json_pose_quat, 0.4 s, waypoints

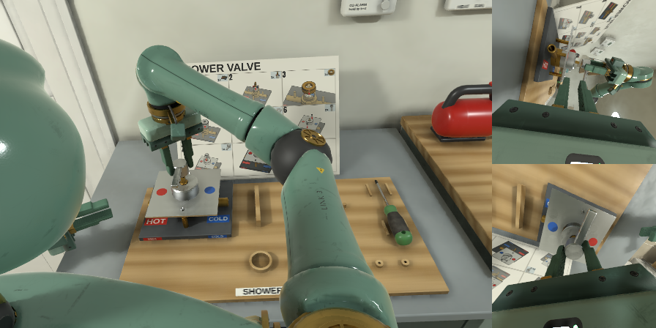R 558 -25 152, 0 0 -100, -56 83 0, 33. L 484 128 102, 42 -91 0, 0 0 100, 18. Base. Camera -15 -179 599, 78 2 -62, -1 -100 -5
{"right": {"position": [0.558, -0.025, 0.152], "rotation": [0.002, -0.295, 0.956, -0.001], "gripper": 0.033}, "left": {"position": [0.484, 0.128, 0.102], "rotation": [0.690, 0.691, 0.154, 0.152], "gripper": 0.018}, "base": [0.000, 0.000, 0.000]}

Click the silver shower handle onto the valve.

{"right": {"position": [0.559, -0.023, 0.145], "rotation": [-0.005, -0.301, 0.954, -0.003], "gripper": 0.023}, "left": {"rotation": [0.689, 0.691, 0.155, 0.152]}}
